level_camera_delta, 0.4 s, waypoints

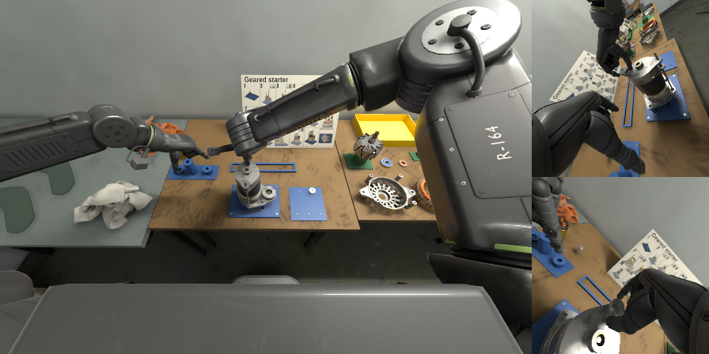R -56 420 355, 1 100 -1, -9 1 100, 19, tips 12 17 104, 13 61 105, 6 37 61, -8 34 53, -18 33 47. L -216 412 323, 0 100 0, -82 0 -57, 59, tips 13 9 104, 13 -87 104, 5 -37 62, -8 -34 55, -18 -33 50. Base. Head 0 56. Camera 627, 0 83 56, 100 0 0

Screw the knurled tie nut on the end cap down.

R501500499500402501500t500500500i500501500m500500501r500500502l500500503 L501500500500500500499t500500500i500500500m500501499r500500500l500500500 B500500500 E500499
